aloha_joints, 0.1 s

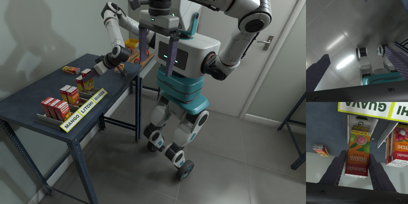R joints 123 16 -120 101 -97 102 -47, 521 -224 118, 38 -67 -64, 87 50 0, 49. L joints 154 22 -125 77 -34 102 -138, 412 157 312, 0 0 -100, 0 -100 0, 128. Torso joints 328. Base. Camera 799 561 573, -55 -57 -61, -75 66 6
[2.689, 0.385, -2.185, 1.343, -0.601, 1.783, -2.408, 1.00, 2.151, 0.279, -2.099, 1.757, -1.690, 1.784, -0.814, 0.38, 0.328, 0.000, 0.000, 0.000]

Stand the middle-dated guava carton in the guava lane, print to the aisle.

[2.689, 0.386, -2.185, 1.345, -0.601, 1.782, -2.408, 1.00, 2.138, 0.285, -2.106, 1.760, -1.702, 1.773, -0.805, 0.37, 0.328, 0.000, 0.000, 0.000]
